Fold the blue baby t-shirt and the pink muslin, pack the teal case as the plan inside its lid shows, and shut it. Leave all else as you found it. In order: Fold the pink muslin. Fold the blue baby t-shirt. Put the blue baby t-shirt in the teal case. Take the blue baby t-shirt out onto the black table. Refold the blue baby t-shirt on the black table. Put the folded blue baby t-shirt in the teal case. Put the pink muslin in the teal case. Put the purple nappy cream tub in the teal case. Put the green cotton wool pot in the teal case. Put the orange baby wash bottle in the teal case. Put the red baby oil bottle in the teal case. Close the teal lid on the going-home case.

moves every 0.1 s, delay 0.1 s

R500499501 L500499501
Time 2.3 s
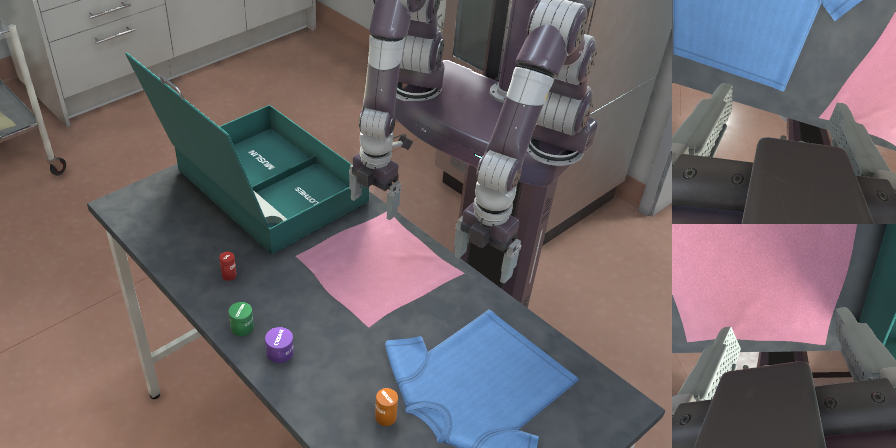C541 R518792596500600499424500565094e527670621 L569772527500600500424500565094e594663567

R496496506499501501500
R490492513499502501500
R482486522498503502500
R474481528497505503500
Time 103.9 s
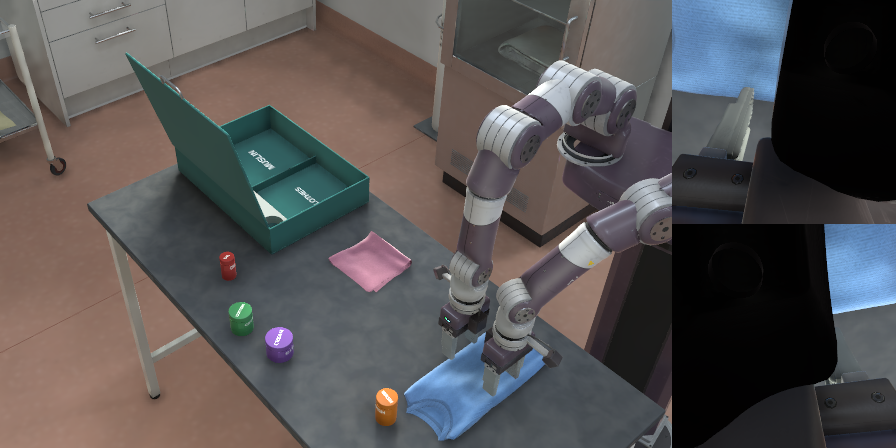C541 R560820513500600500423500436056e570694523 L579821491501600500577500564056e630716502

R502517499 L503517500
R502513499 L502513500
R502509500 L502509500
L501504500
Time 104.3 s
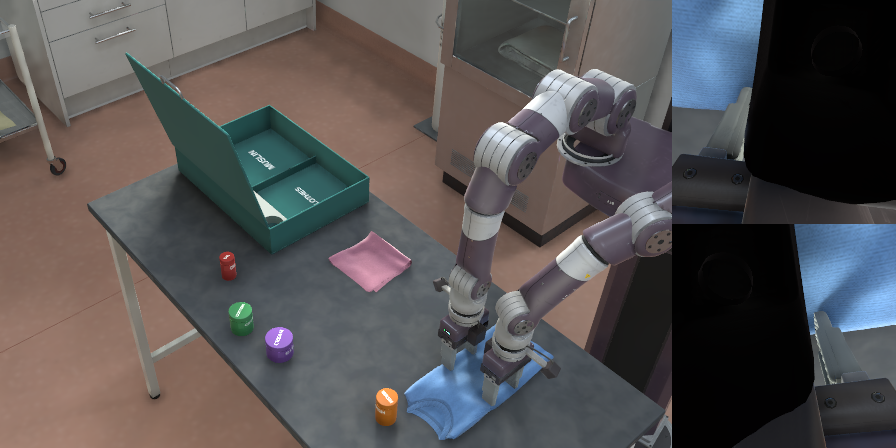C541 R561826512500600500423500437056e570700522 L580827491500600500577500564056e630722501

hold
R501502500
hold
hold
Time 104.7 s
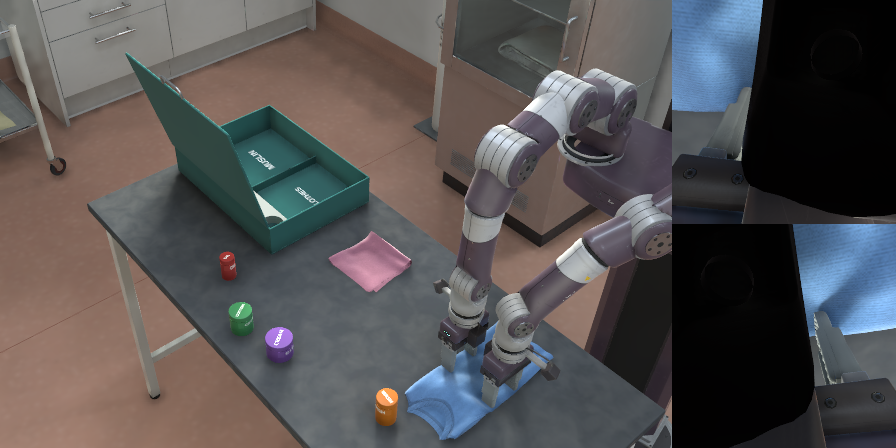C541 R561826512500600499423500437056e570700522 L580827491500600500577500564056e630722501

hold
R501502501500500500492 L501501500500500500492
hold
hold
hold
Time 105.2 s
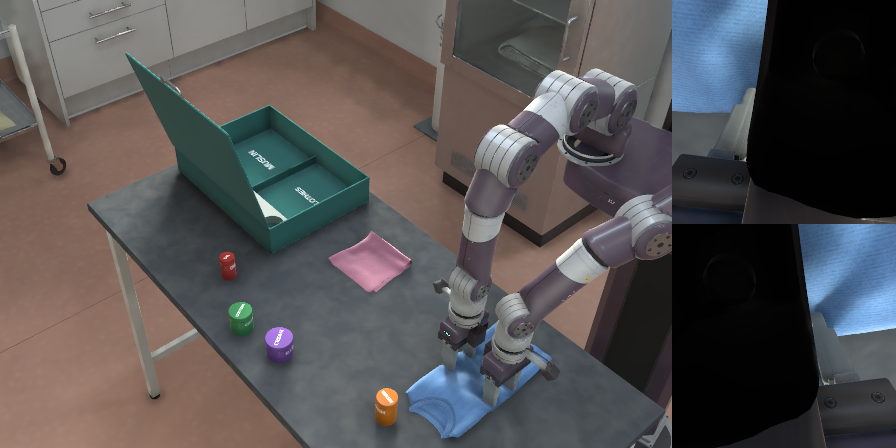C541 R561826512500600499423499437048e570700522 L580827491500600500577500564048e630722501

R501502500501500500493 L502501500500500500493
hold
R502502501
R502502501500500500493 L502501500500500500493
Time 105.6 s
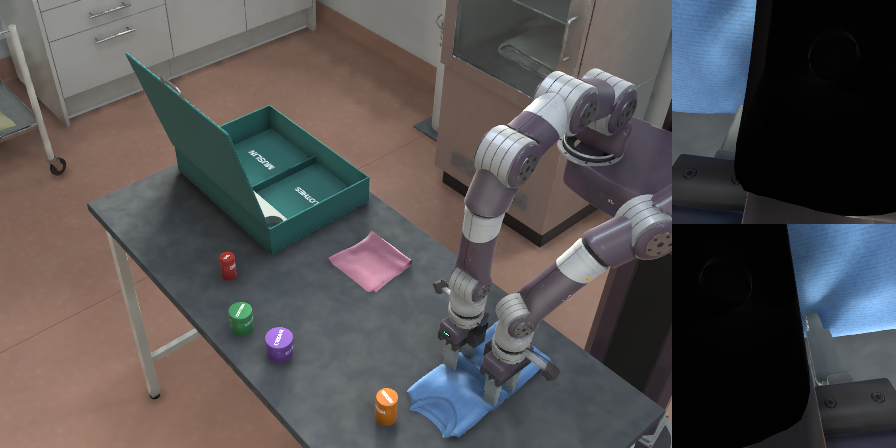C541 R561826512500600500423500437042e570700522 L580827491500600500577500564041e630722501

hold
hold
R501502501500500500492 L502501500500500500493
hold
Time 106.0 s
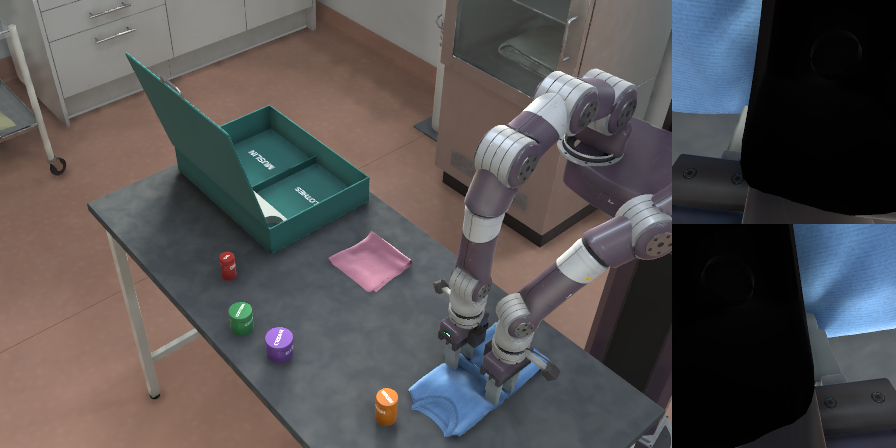C541 R561826512500600499423500437027e570700522 L580827491500600500577501564028e630722501

hold
R502502501500500500493 L502501500500500500492
hold
hold
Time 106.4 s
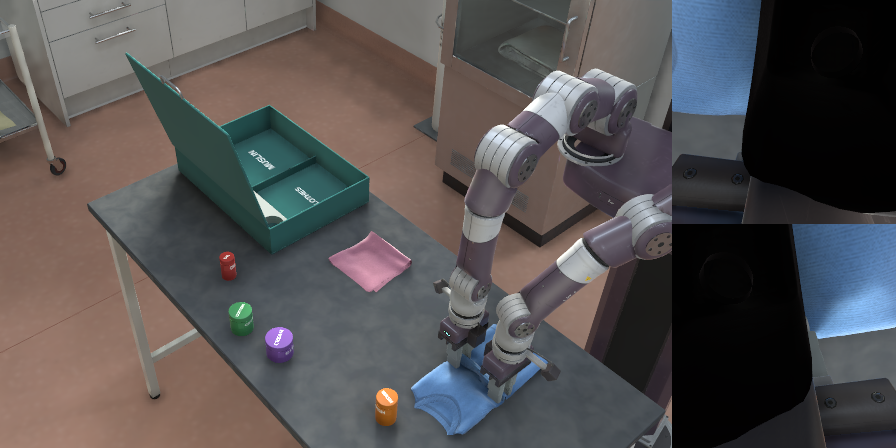C541 R561826512500600499423499437021e570700522 L580827491499600500577501564020e630722501

R502502501501500500492 L501501500500500499493
hold
hold
R501502501500500500500
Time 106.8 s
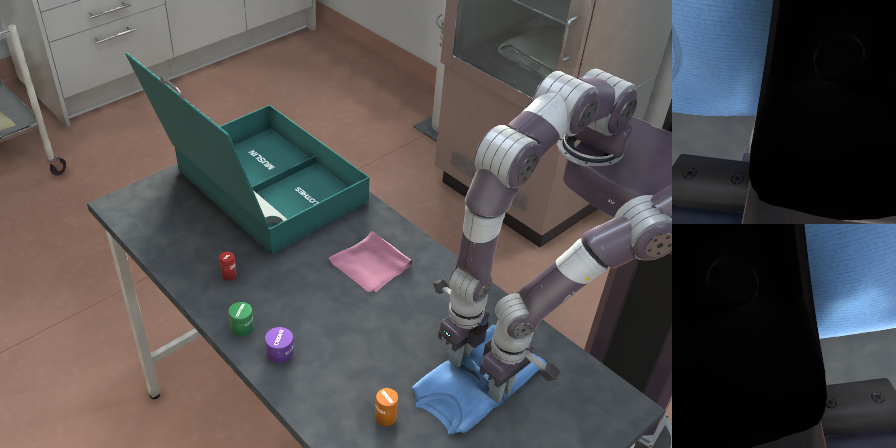C541 R561826512500600500423500437015e570700522 L580827491500600500577500564014e630722501

R501502501500500500494 L502501500500500500494
hold
hold
hold
R502502500500500500495 L502502501500500500495
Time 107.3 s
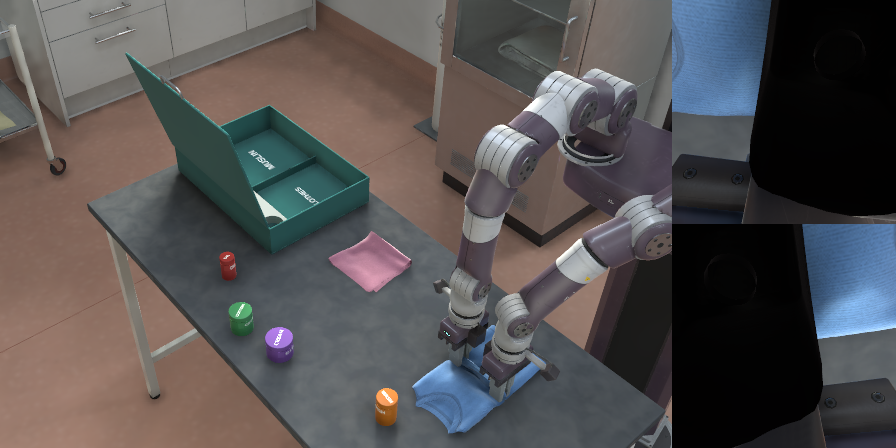C541 R561826512500600500423499437010e570700522 L580827491500600500577500564010e630722501

R502502500500500500495 L502502501500500500495
hold
R501502501 L502502500
hold
hold
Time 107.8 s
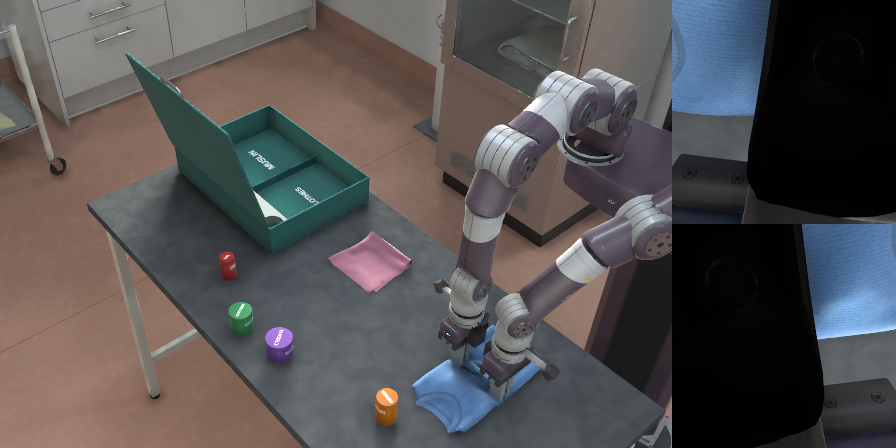C541 R561826512500600499423499437007e570700522 L580827491500600500577500564008e630722501

hold
hold
R501497500 L502496500
R500490500 L502490499
R500483500 L501483499
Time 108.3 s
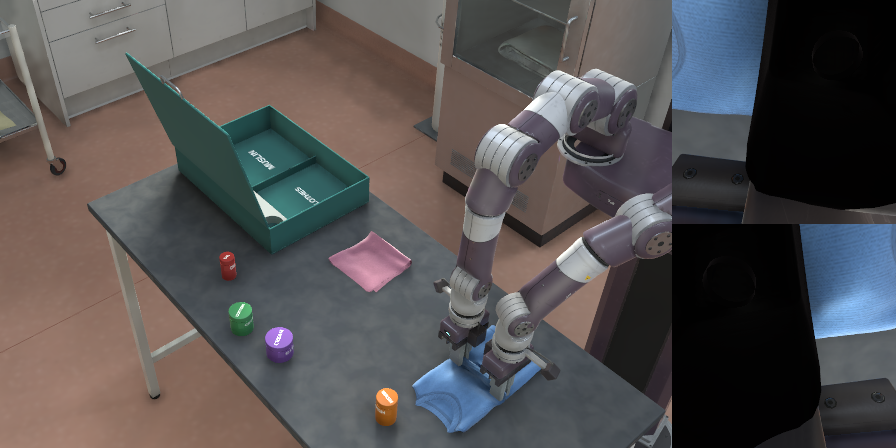C541 R560824512500600499423499437007e570698522 L580826491500600500577500564007e630720501

R500477499 L500477499
R499474499 L500473499
R499474498 L500474498
R498474498 L500474497
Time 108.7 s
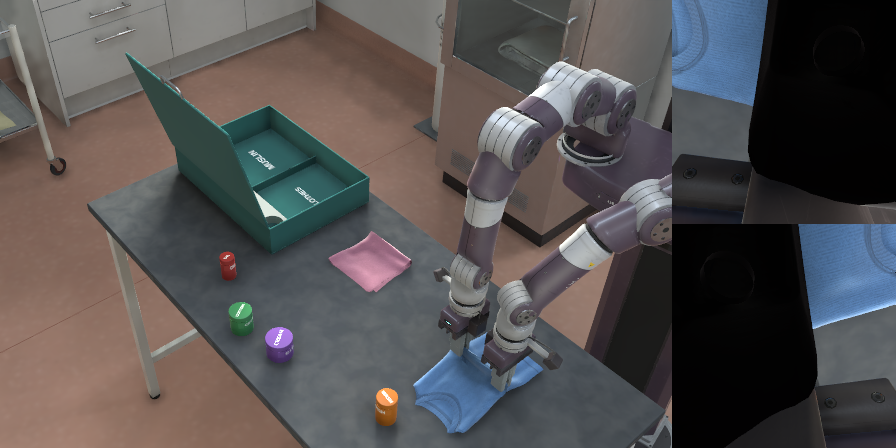C541 R560814512499600499423499437007e571689523 L579816490500600500577501564007e630711501

R499475498 L499475497
R498476497 L499475497
R498475497 L500475497
R498475497 L500475497
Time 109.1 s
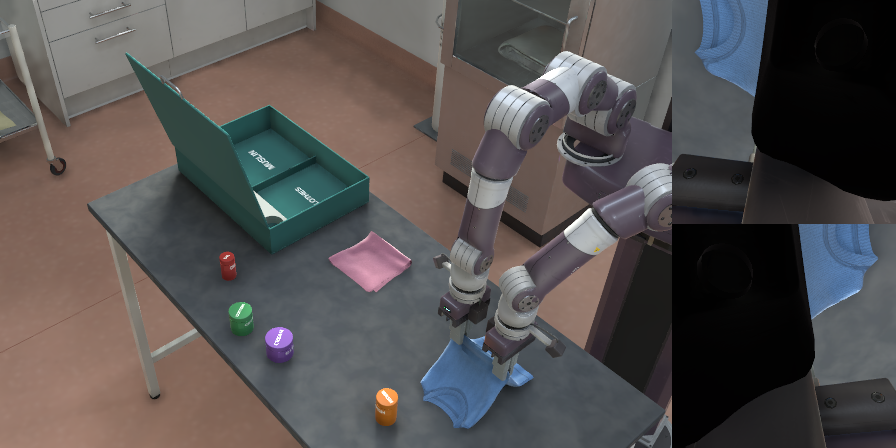C541 R558804511500600499423499437007e573680525 L578805489500600500577500564007e630703500

R499475497 L499475497
R499475497 L499474497
R500475497 L500475497
R501475496501499500500e505490503 L502475497500499500500e500478497
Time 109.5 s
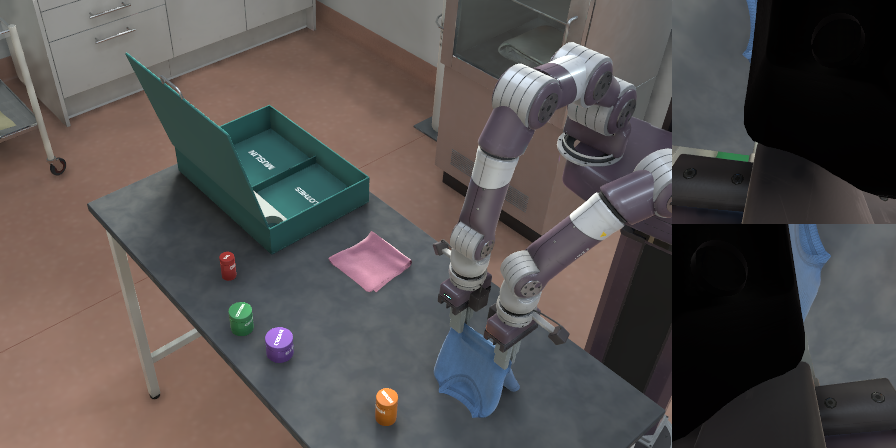C541 R558794509500600499423499437007e576671527 L577795487500600500577501564007e632695500

R501476495500498500500e506492502 L504475497500498500500e500475497
R502475495500497500500 L505475496500497500500
R504476495500497500500 L506477496500497499500
R504480496500497500500 L506481497
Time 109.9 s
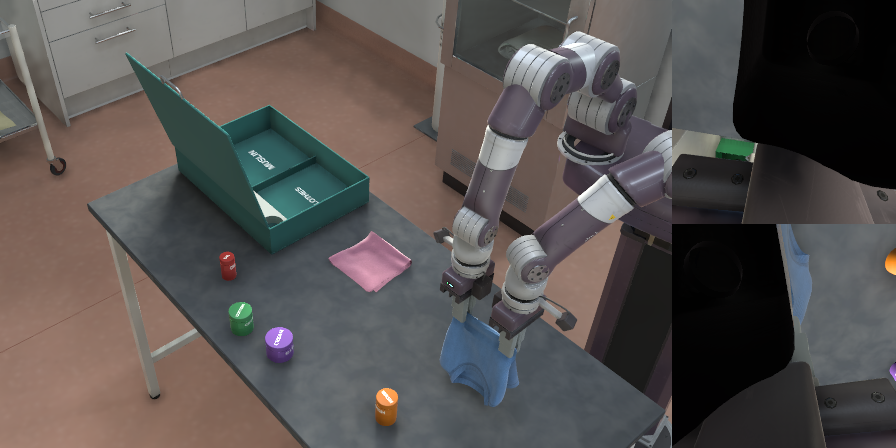C541 R558784507500600499425499434007e580664529 L578785486500600499575501566007e633685499

R503486497 L505486498500498500500
L503493499
R501498500 L502497500
hold
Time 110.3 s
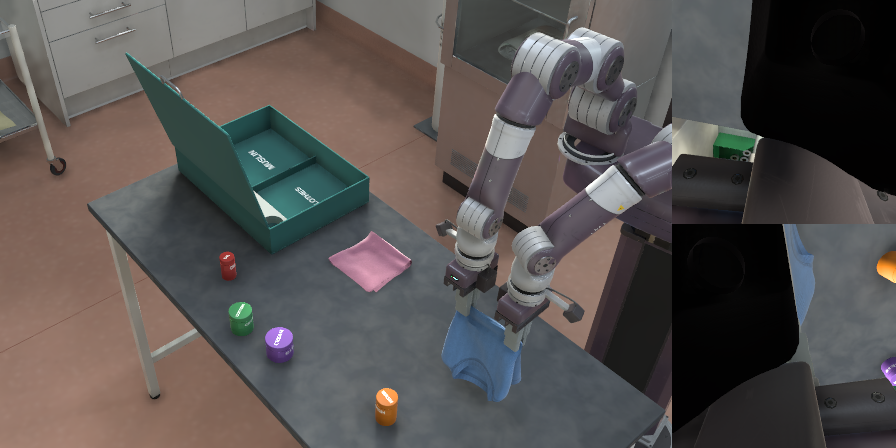C541 R559780506500600499426499433007e581661530 L579782485500600499573501568007e634682499

R501499500
hold
hold
hold
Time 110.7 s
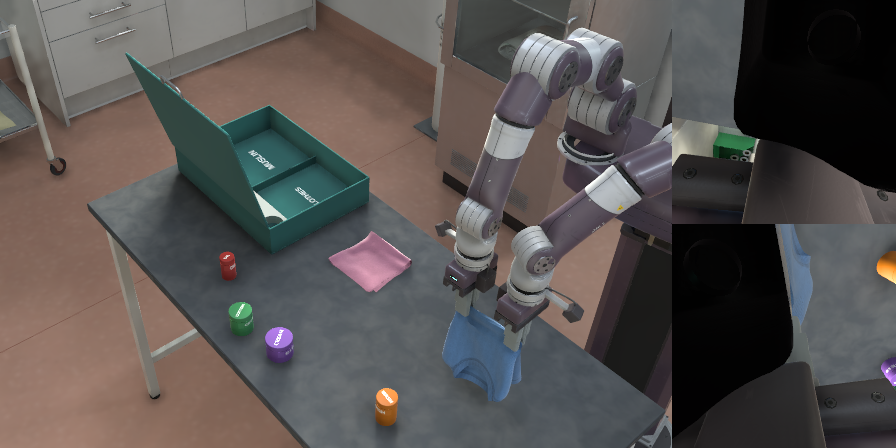C541 R558780506500600499426500433007e581661530 L579782485500600499574501568007e634682499

hold
hold
hold
hold
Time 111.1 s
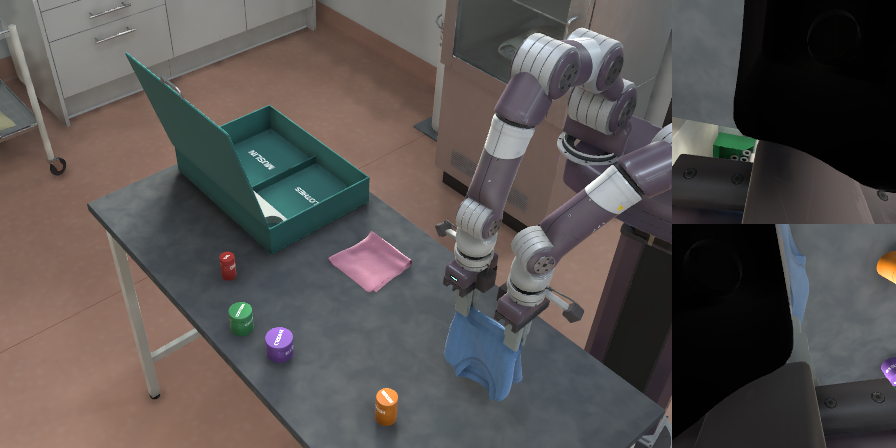C541 R558780506500600499426500433007e581661530 L579782485500600499574501568007e634682499

hold
hold
hold
hold
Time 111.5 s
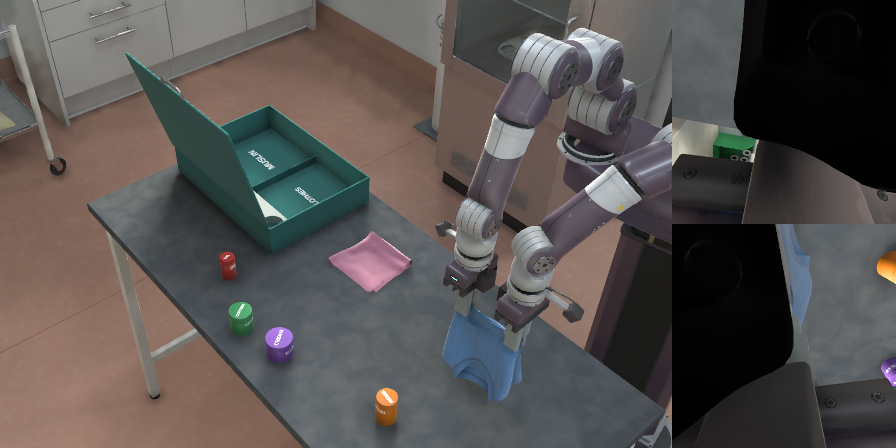C541 R558780506500600499426500433007e581661530 L579782485500600499574501568007e634682499

hold
R503494498500499500500 L504494499
R505489496500498500500 L507489498501498500500
R507483494500496500500 L509483496501497500500
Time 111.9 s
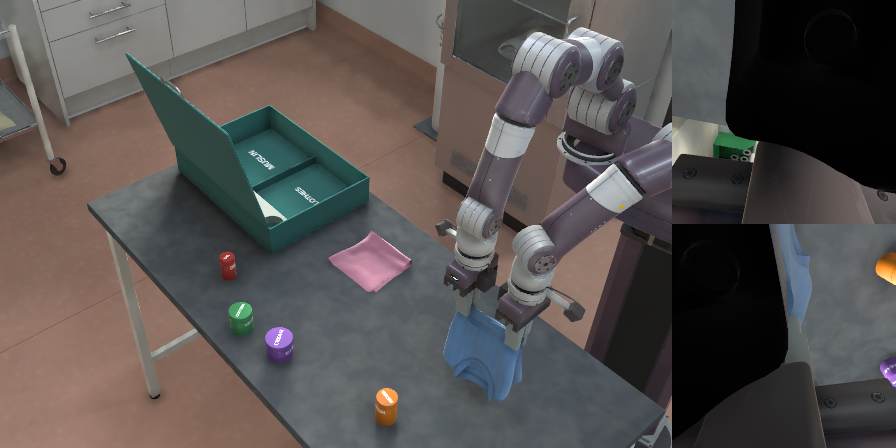C541 R559778505500600499427500432007e583660530 L580780485500600500573500568007e635680499

R508479493500496500500 L511480495500496500500
R508478492500496500500 L512478495500496499500
R508478492500496500500 L512478495500496499500
R507478492501495500500 L511478495500495500500
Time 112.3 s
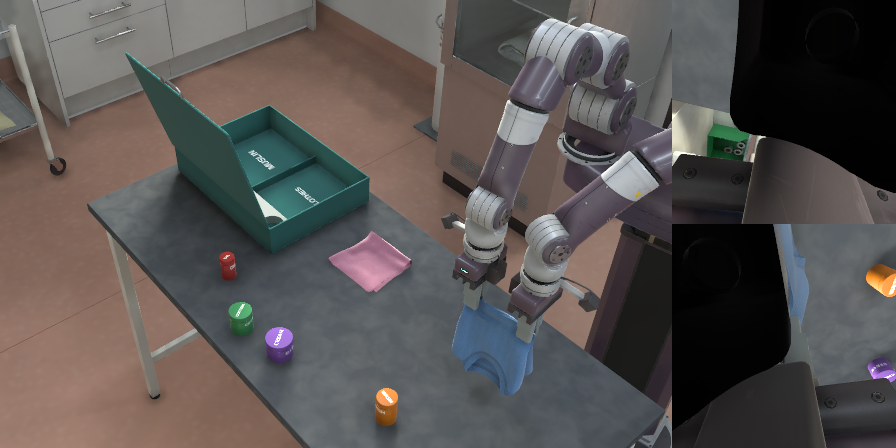C541 R562770502500600499431499428007e587654531 L584771483500600500569500572007e639673498

R507478491501495500500 L511478495500495500500
R508478491500496500500 L511478495500496499500
R508479492500496500500 L511479495500496499500
R507483494500497500500 L509483496
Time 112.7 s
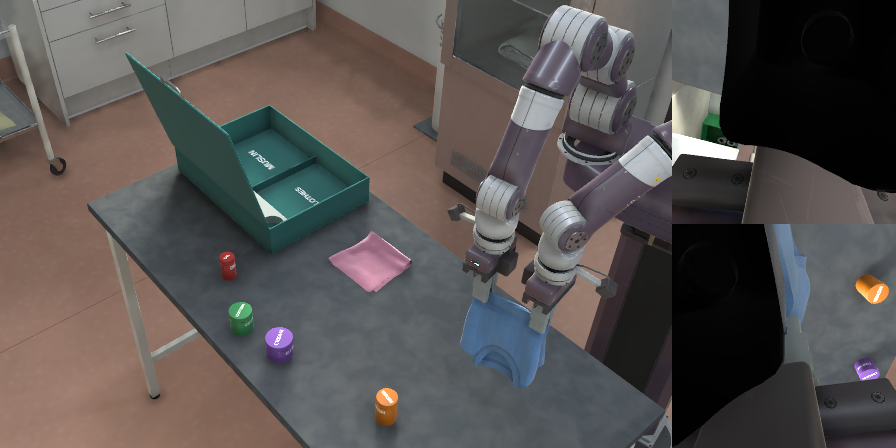C541 R565761498500600500436500423007e592649533 L588762481500600500564500577007e644666498

R505488496500498500500 L507488497500498500500
R503493498 L504493499
L502497500
hold
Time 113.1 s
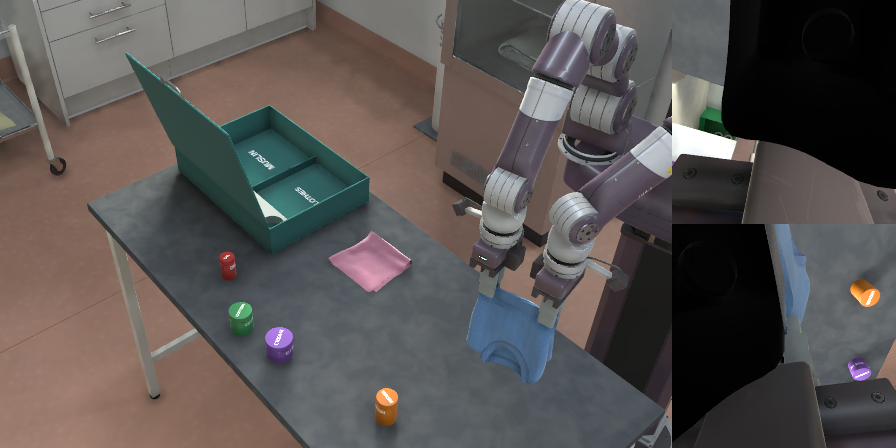C541 R566758497500600500437500422007e594648533 L589759480500600500563500578007e646664498

hold
hold
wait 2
B499497499
B498491498
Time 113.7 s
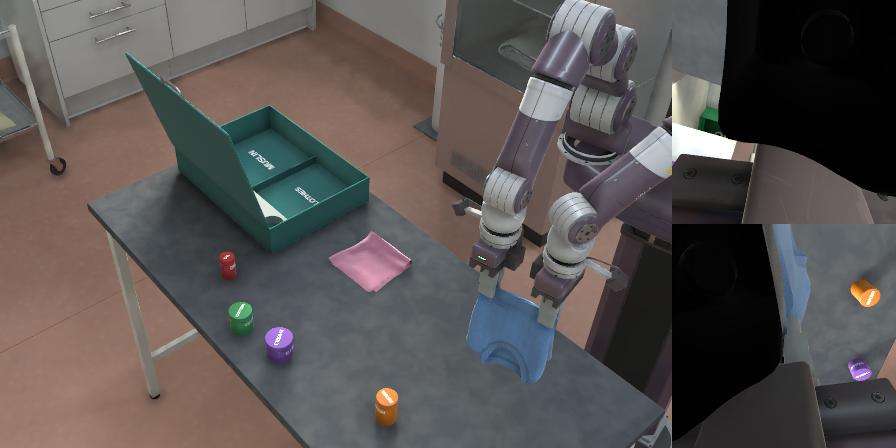C541 R566758497500600500437500422007e594648534 L589759480500600500563500578007e645664498

B497484497
B496477496
B495471495
B494465494
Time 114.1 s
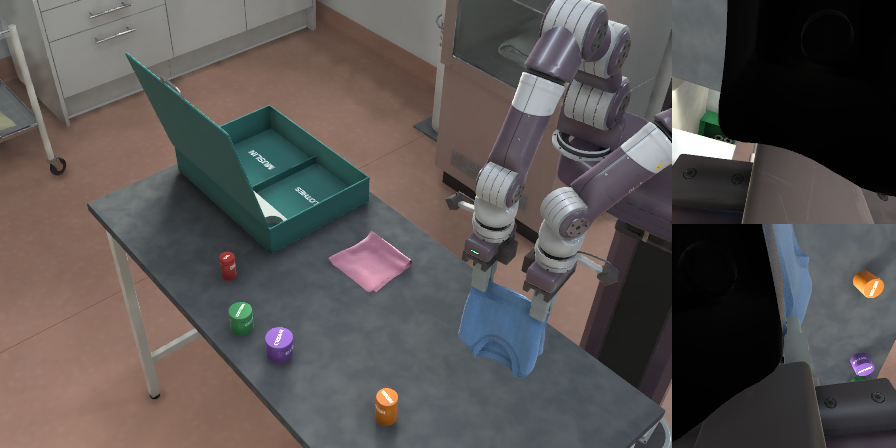C541 R561758504500600500436500423007e587648542 L584759486500600500564500577007e639664506

B493459493
B492453492
B490448490
B489444489
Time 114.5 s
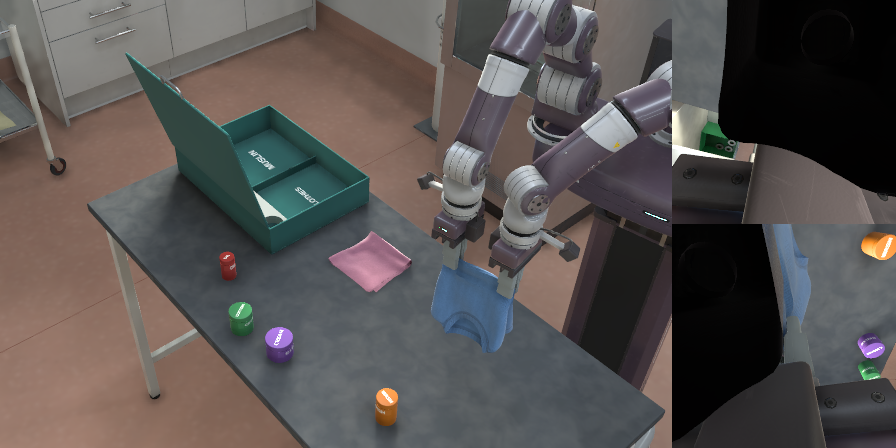C541 R548758520500600500435500424007e574648558 L570759502500600500565500576007e625664521

B489440489
B488435489
B488433488
B487430487
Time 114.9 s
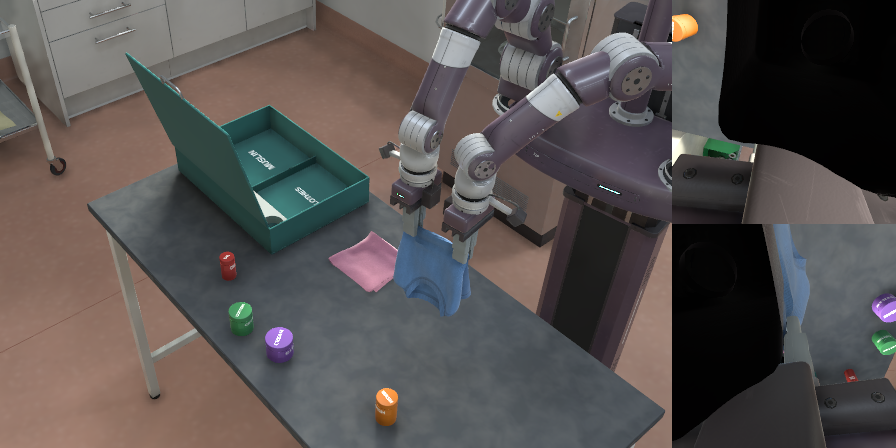C541 R529758544500600500432500427007e557648582 L552759525500600500568500574007e606664543

B487429487
B486428487
R501499501 B486427487
B486428487
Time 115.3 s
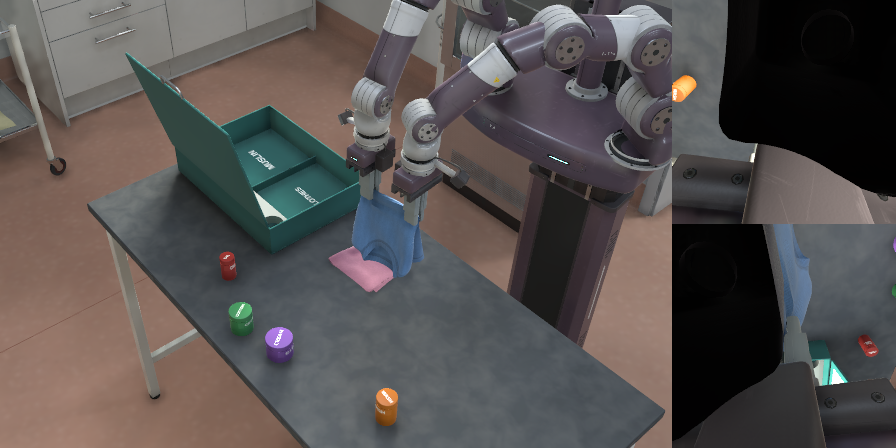C541 R509758573500600500429500429007e538648610 L530759553500600500570500571007e586664569

B487429487
B487430487
B487432488
B488434488
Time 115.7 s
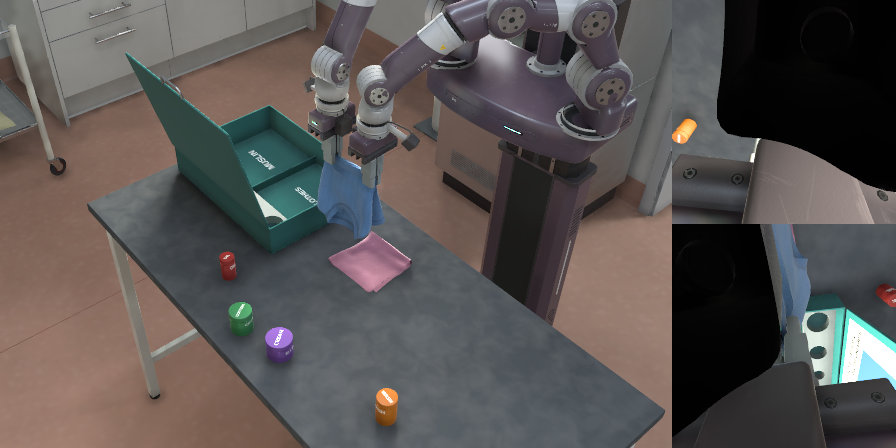C541 R488758606500600500427500432007e521648638 L509759585500600500573500568007e567664595

B489438489
B489443489
B490447490
B491451491
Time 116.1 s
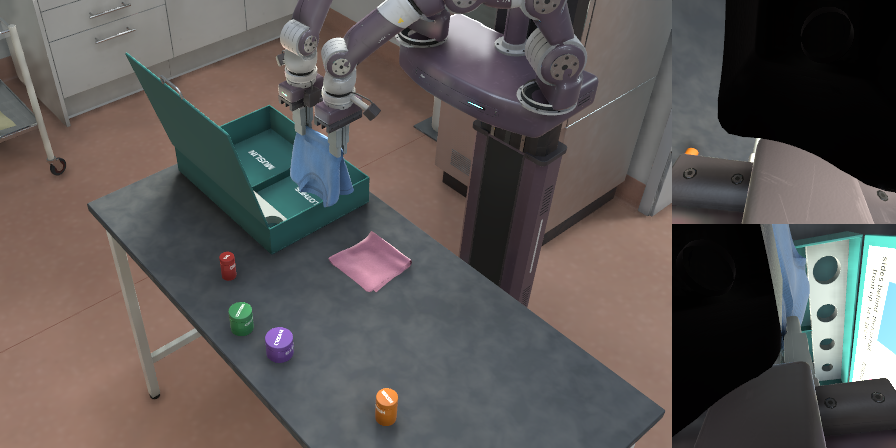C541 R475758629500600500425500434007e507648662 L495759607500600500575500566007e552664618

B492456493
B493463494
B494468494
B496475495
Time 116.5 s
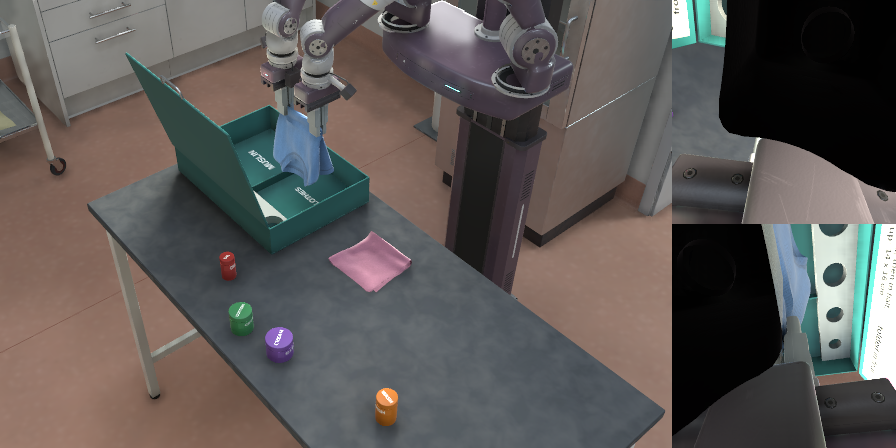C541 R465758646500600500423500436007e499648678 L484759625500600500577500564007e543664633

B497481496
B498488498
hold
hold
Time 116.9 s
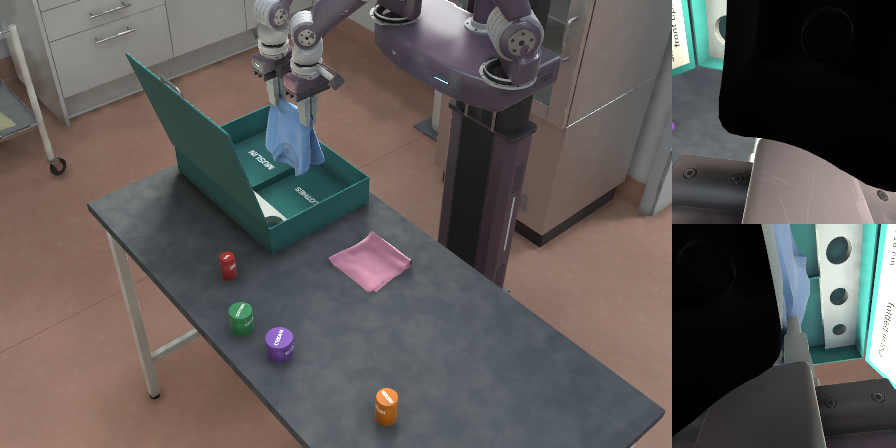C541 R461758654500600500423500437007e496648683 L480759632500600500577500564007e540664638

hold
hold
hold
hold
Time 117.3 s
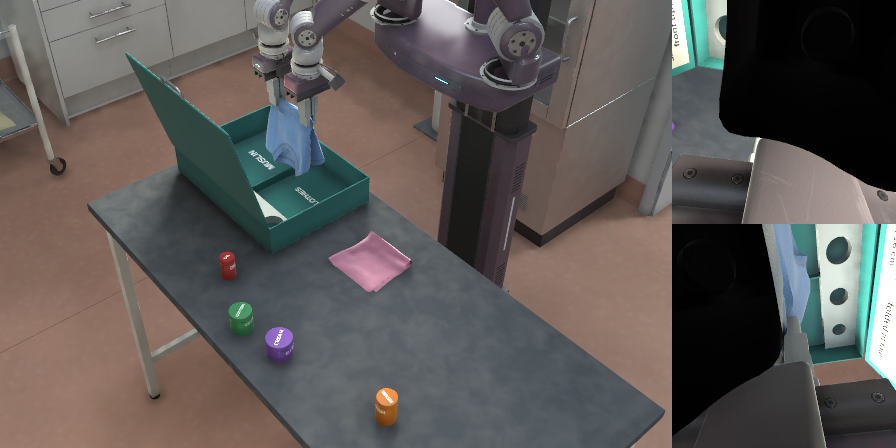C541 R461758653500600500423500436007e496648683 L481759631500600500577500564007e540664638

hold
hold
hold
hold
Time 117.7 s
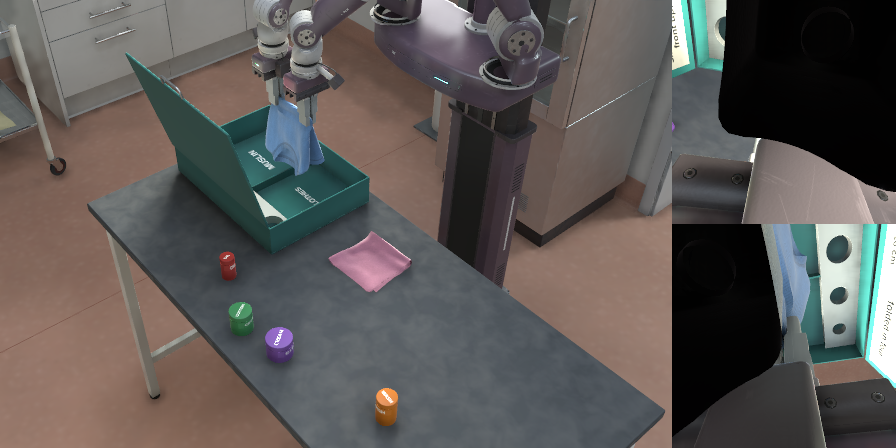C541 R461758653500600500423500437007e496648683 L480759632500600500577500564007e540664638

R499503497 L499504497
R497509495499500501500 L497509494499500501500
R494514491498500502500e496506496 L494513491498500502500e491506496
R493517489498500503500e491514490 L492516489498500503500e489508495
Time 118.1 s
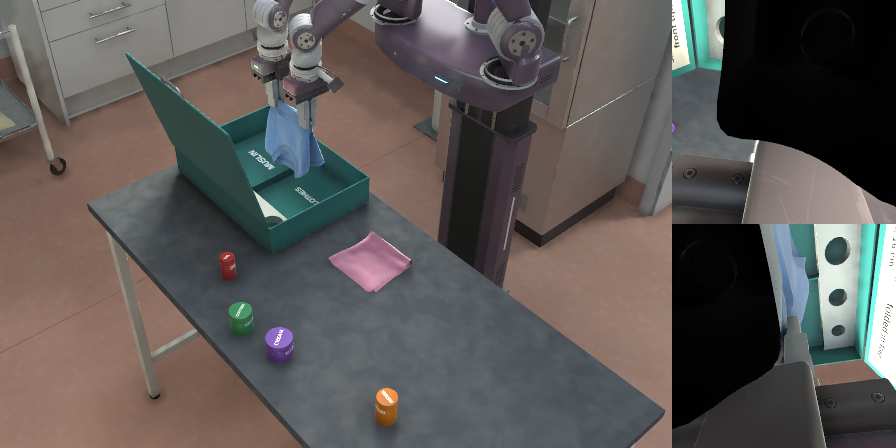C541 R460760652499600499423499436007e494650681 L479762630499600499577501564007e537666637

R492518488498500503500 L492518487498500503500
R492519488498500503500 L492519487498500503500
R492518488498500503500 L492519488498500503500
R493519489498500503500 L493519489498500503500
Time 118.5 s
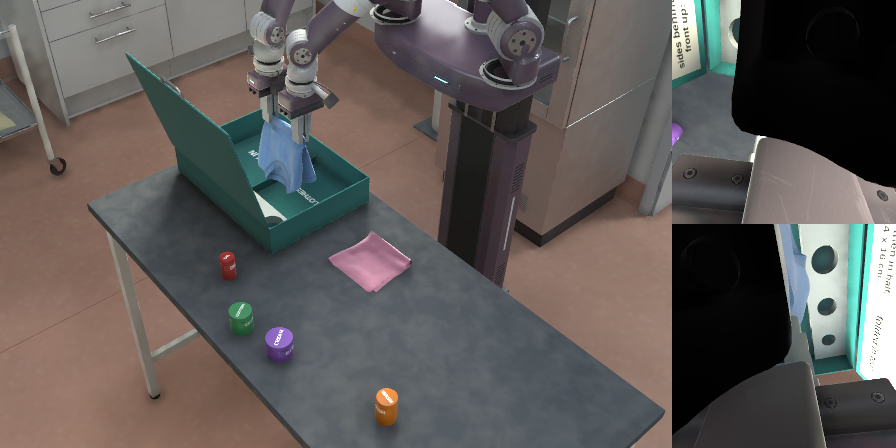C541 R456769647496600497423494437007e490657677 L475770625496600497577506564007e533672635

R493520491498500503500 L494519490497500503500
R494520493497500503500 L495520492497500503500
R496521495497500503500 L496522495498500503500
R498522498498500503500 L498523497498500503500
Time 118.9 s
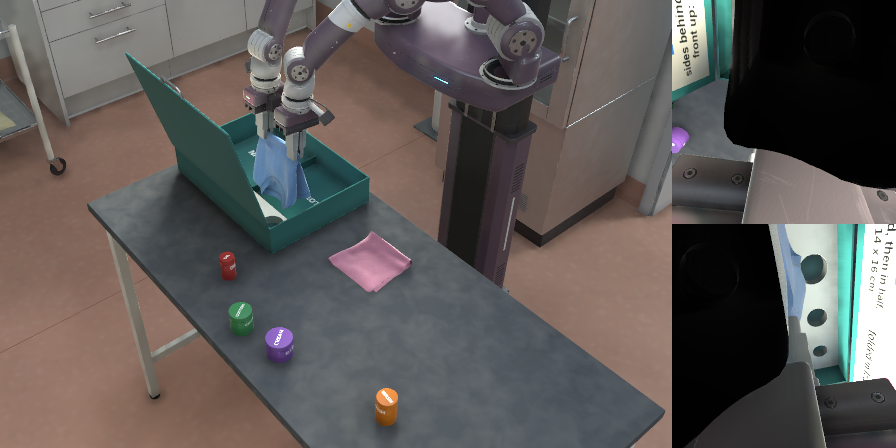C541 R453777643492599493423490437007e487664673 L472779621492599493577510563007e530678634

R501522500498500503500 L500522499497500503500
R503521501497500504500 L502521501497500504500
R506521504497500504500 L505521504497500504500
R508520506497500504500 L508521506497500504500
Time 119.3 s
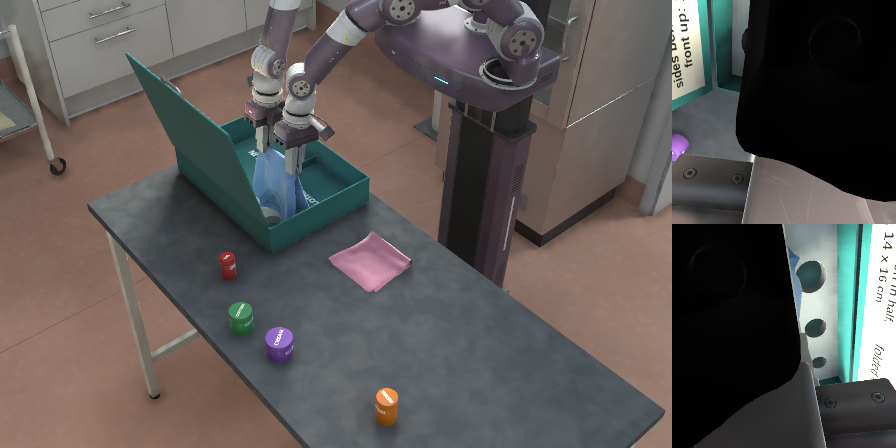C541 R453787643488599490424485437007e485670671 L472789621488599490576515563007e529684635

R510518508497500504500 L511518508497500504500
R512516510498500503500 L513515510498500503500
R516512512 L515512511
R518509513499500501500 L518511513
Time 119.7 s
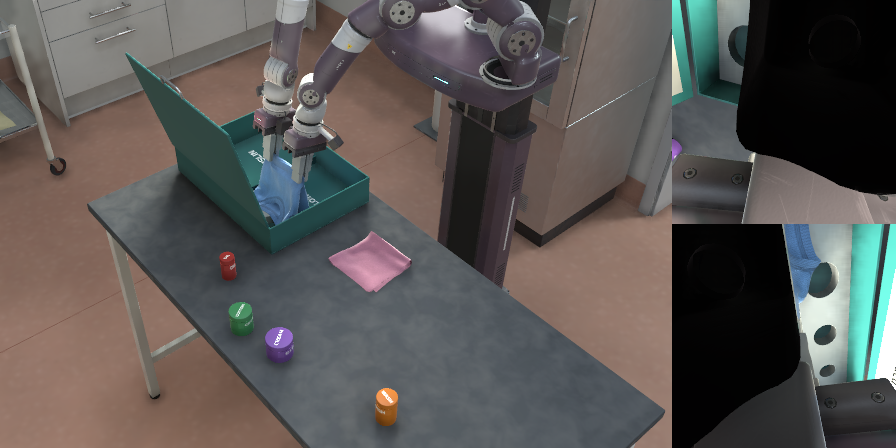C541 R457795646484598487424480438007e486675672 L476796624484598487575521562007e531686638

R519508514 L519509514
R518508515 L518508514
R515507513 L514506511
R511504509 L511504508
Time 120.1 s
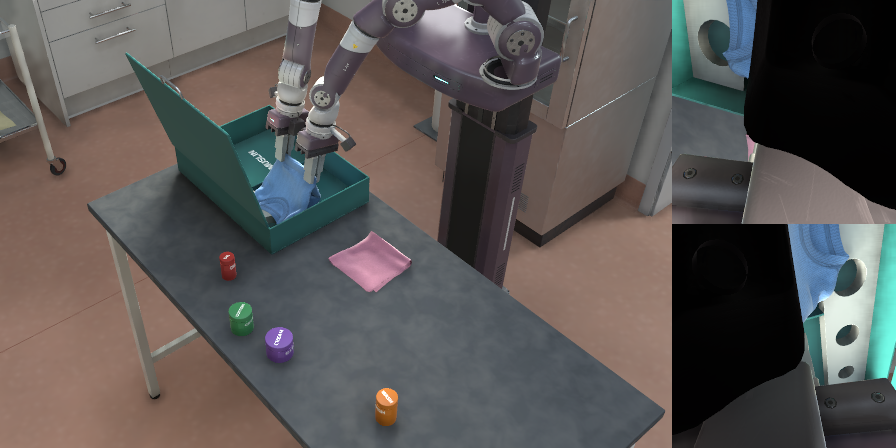C541 R464799652484598486425479438007e493678678 L483800630484598487575521562007e533686641

R506502504 L506502503
hold
hold
hold
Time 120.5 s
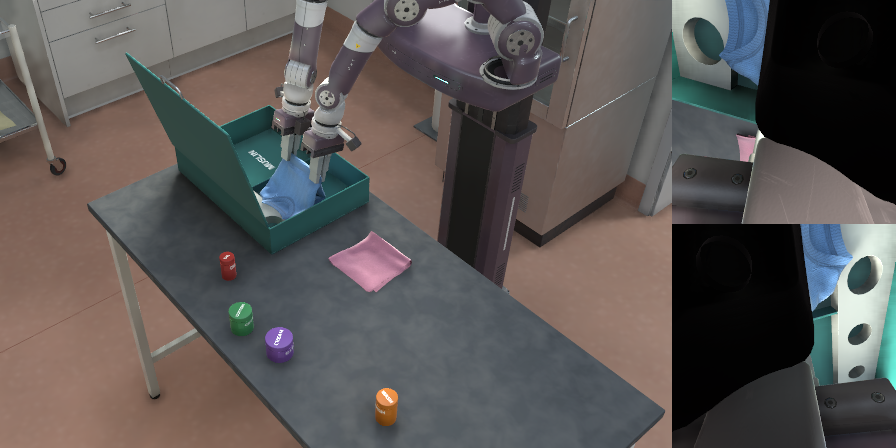C541 R466800653484598486425479438007e494679679 L485801631484598487575521562007e533687641

hold
R505500503501500500500 L505501503
R508502506501500499500 L508503506
R511505508501500498500 L511505509501500499500
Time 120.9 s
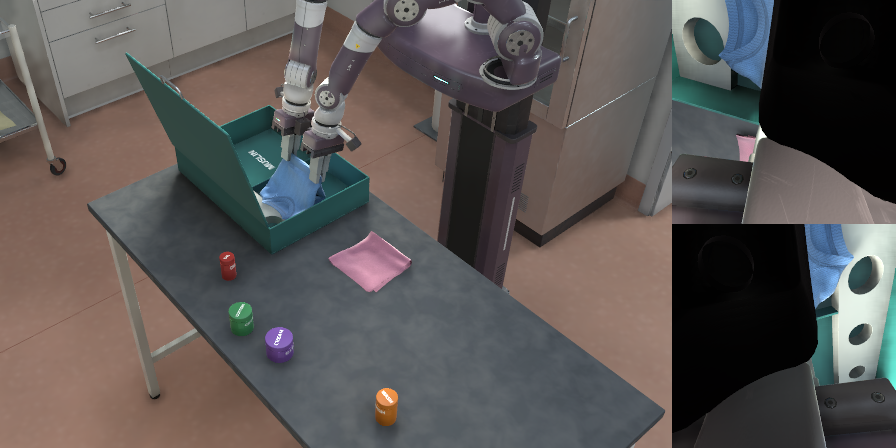C541 R467800654484598487425480438007e494679679 L486802632484598487575520562007e534687642

R513506510501500498500 L514506510502500498500
R515507512502500498500 L515507511502500497500
R515507511502500498500 L515508511502500497500
R514509511502500498500 L514509511502501498500
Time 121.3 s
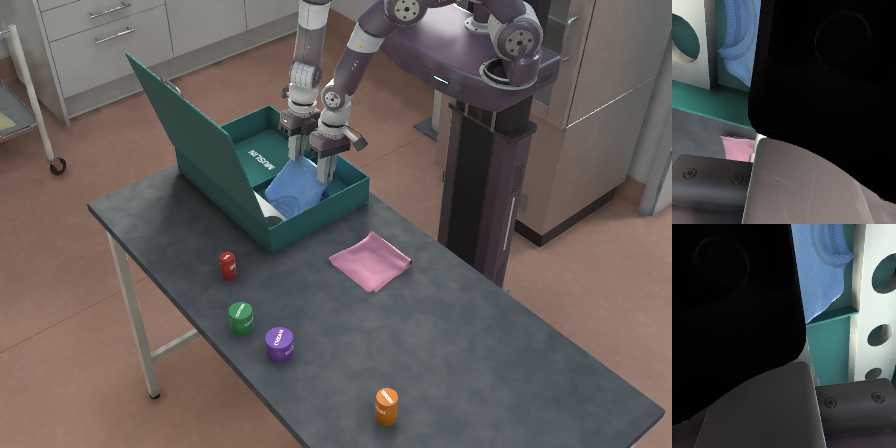C541 R472803658487599489424483437007e496681680 L491805637487599489576517563007e534687644

R513510510502500498500 L513510510502500498500
R512511509502500498500 L512511509502500498500
R512512509502500497500 L511512508502500497500
R511513509502500497500 L511513508502500497500
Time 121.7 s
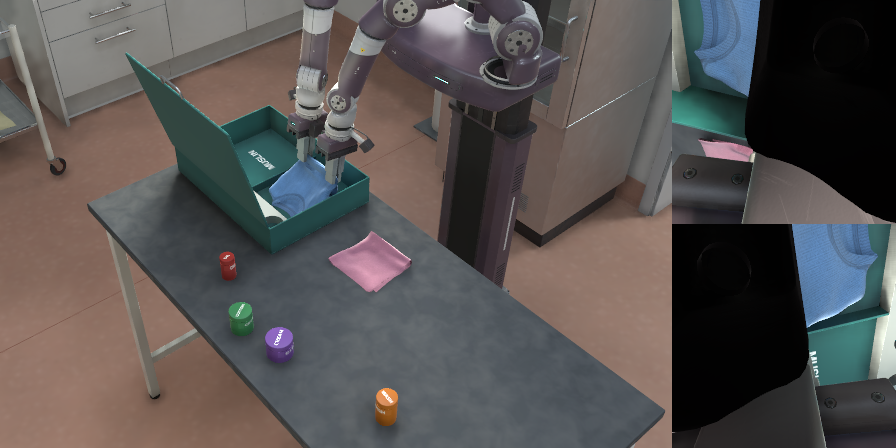C541 R477808662490599492424487437007e496685680 L496810641490599492576512563007e533690645

R510514508502500498500 L510514508502500498500
R509514507502500498500 L510515507502500498500
R509514506502500498500 L508515506502500498500
R507515504502500498500 L506516504502500498500
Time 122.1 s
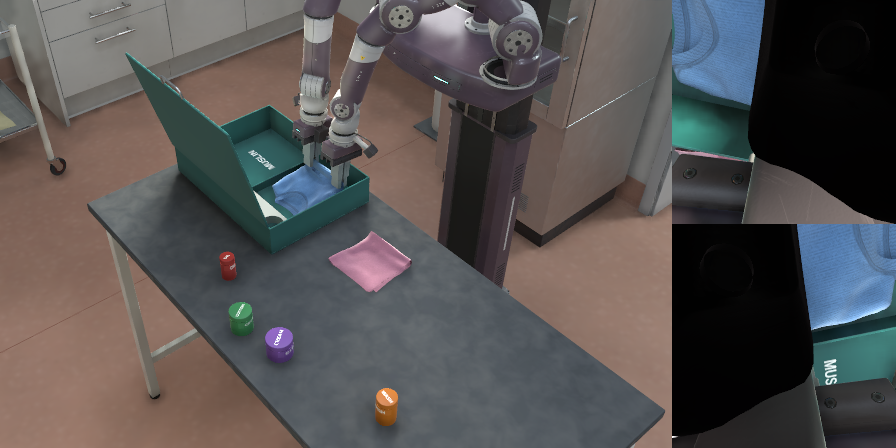C541 R480814666494600495423492437007e495690679 L500816644494600495577508564007e531695646

R505516503502500498500 L505516503502500498500
R503513502 L504513502502500499500
R502509501 L502509501
R502504501500500500500
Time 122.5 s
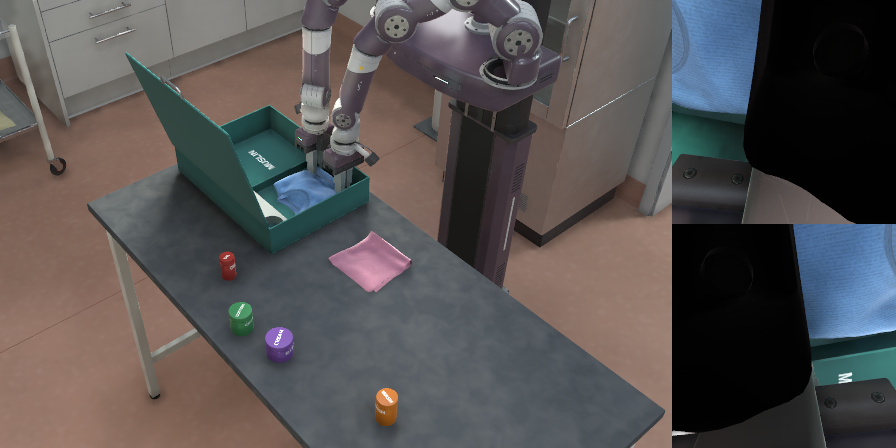C541 R482821667497600497423496436007e493695677 L501822645497600497577504564007e530700646

L502501500
hold
hold
hold
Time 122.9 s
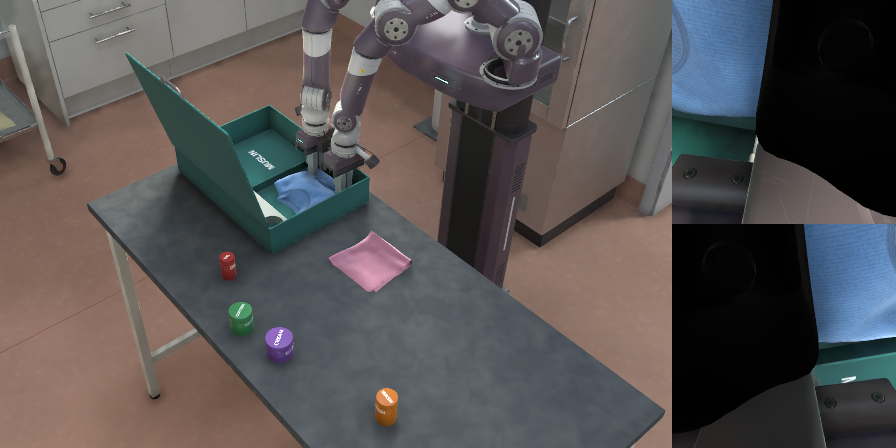C541 R482822667497600497423496436007e493696677 L501823645496600497577505564007e530700646

L501500500500501499500
R501499500500500500513 L501500500500500499513
R500499500
R500498499500500500519 L500498499500500500516
R500494499 L500493499
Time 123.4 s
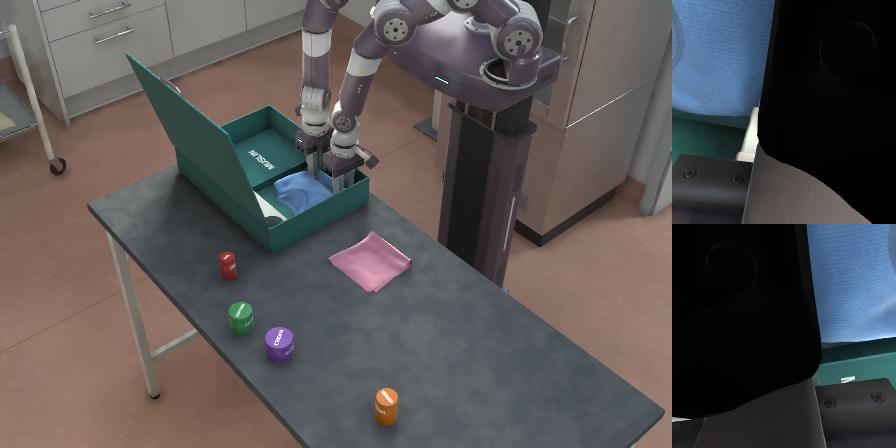C541 R482821667497600497423496436007e493695677 L501823645497600497577504564026e529700646

R500488499 L501487500
R501481500 L501480501
R501474500501500500504 L501474500500500500504
R498467497 L498467497
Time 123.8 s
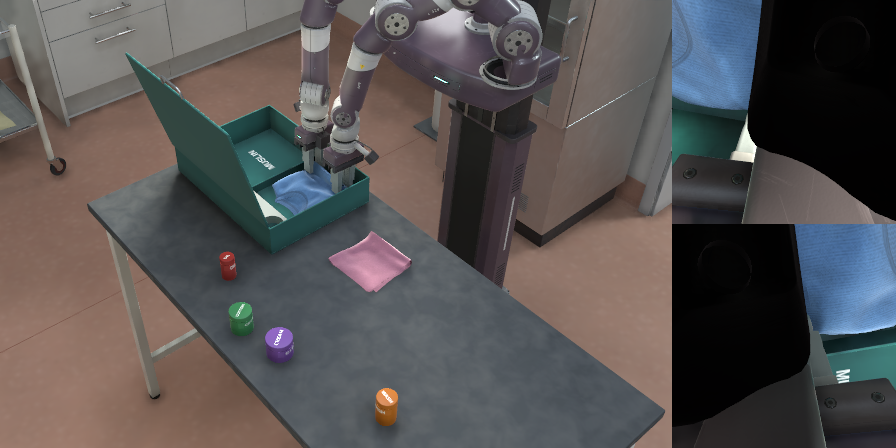C541 R482816667497600497423496436030e493688677 L501817645497600497577504564030e531693646

R494462493500500500510 L494462493500500500510
R489466490 L490466490
R486472489 L487472488
R486476488501500499505 L485475488500500499505
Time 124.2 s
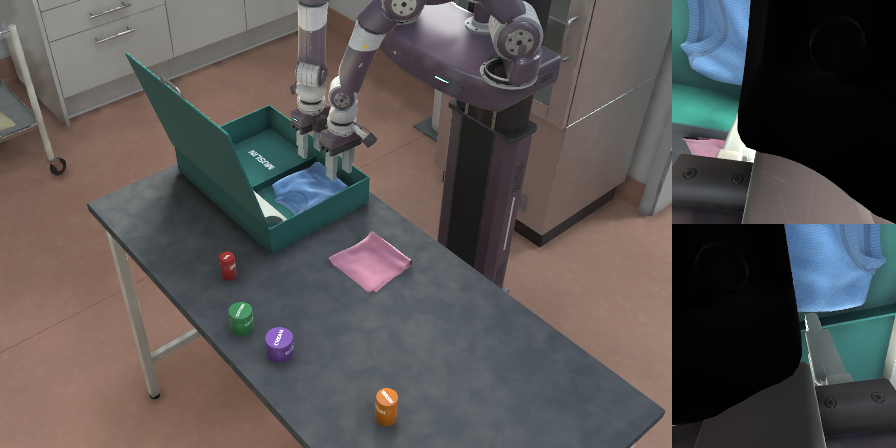C541 R478801663496600497423495436040e488674673 L498803642496600497577504564040e533683643

R486479488 L487479489
R489485490500500500500 L489484490500500500500
R492490493 L491488492
R493491494 L493490493
